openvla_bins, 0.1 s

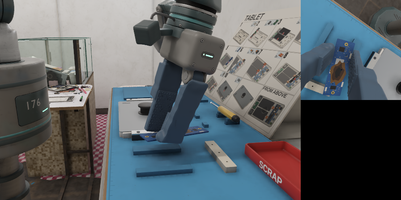R 11 39 380, -28 92 27, -38 -37 85, 30. Base. Camera 203, 0 -97 -26

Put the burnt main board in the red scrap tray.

138 128 121 119 100 117 66 128 128 128
